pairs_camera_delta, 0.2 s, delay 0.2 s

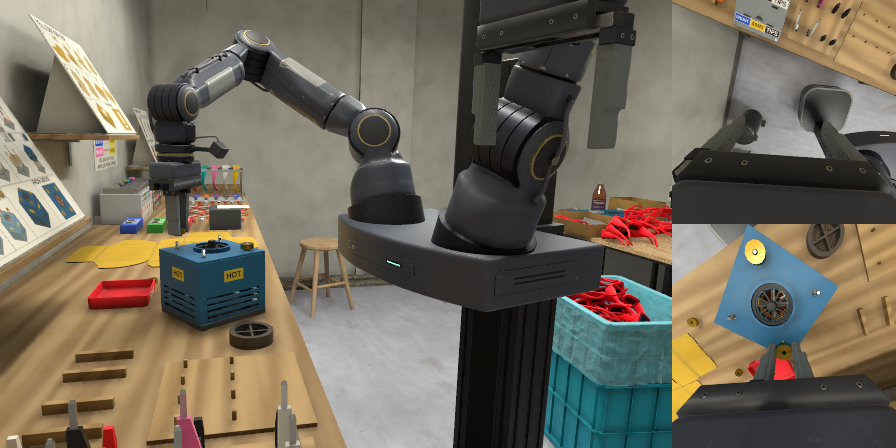R -291 6 928, -2 98 17, -17 17 -97, 22. L 171 -78 428, -2 98 17, -47 -16 87, 110. Base. Camera 337, 2 -98 -17

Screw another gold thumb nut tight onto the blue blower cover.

R: position x=-3 y=+7 z=+2 rotation rx=+0.0 ry=+0.0 rz=+0.0 grip=-12 | L: position x=+0 y=+0 z=+0 rotation rx=+0.0 ry=+0.0 rz=+0.0 | base forward=+0 left=+0 turn_left=+0.0
